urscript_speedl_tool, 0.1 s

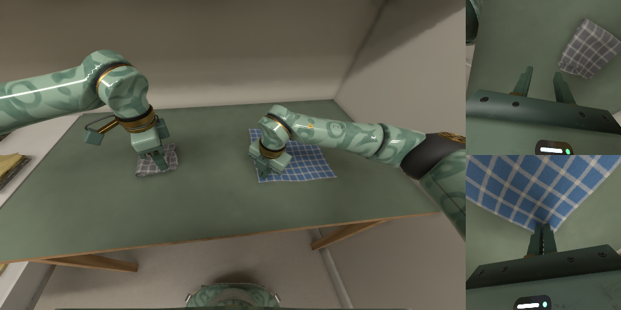R 101 439 283, -1 100 1, 77 1 -64, 4. L -194 331 261, 0 100 -1, -43 1 90, 40. Base. Head 0 50. Camera 1252, 0 77 64, 100 0 0

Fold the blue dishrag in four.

speedl(in_tool([-0.090, 0.002, 0.001, 0.00, 0.00, 0.00]), a=5) # right
rq_move(239) # right
speedl(in_tool([0.000, 0.000, 0.000, 0.00, 0.00, 0.00]), a=5) # left
rq_move(162) # left
set_base([0.000, 0.000, 0.00])
set_head([0.00, 0.00])
